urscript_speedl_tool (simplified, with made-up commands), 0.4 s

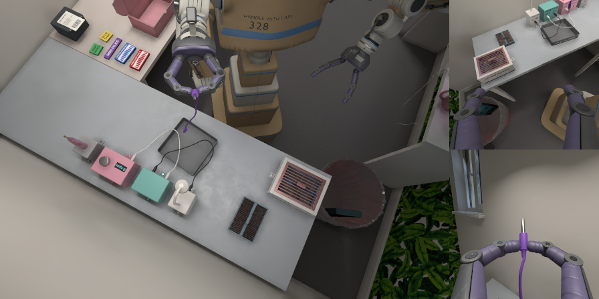R -51 432 224, 5 -9 -99, -100 0 -5, 7, tips 0 -13 130, 0 11 131. L 394 778 442, -47 73 -49, -64 9 76, 126, tips 0 75 146, 0 -74 147. Base. Camera 1087, 2 97 26, 100 -2 0

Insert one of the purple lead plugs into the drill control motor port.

right: speedl(in_tool([-0.003, -0.002, 0.007, 0.00, 0.00, 0.00]), a=5)
right: rq_move(255)
right: set_thumb([0.000, 0.000, 0.000])
right: set_index([0.000, 0.000, 0.000])
left: speedl(in_tool([0.000, -0.005, 0.003, 0.00, 0.00, 0.00]), a=5)
left: rq_move(0)
left: set_thumb([0.000, 0.000, 0.000])
left: set_index([0.000, 0.000, 0.000])
set_base([-0.043, 0.008, -0.079])
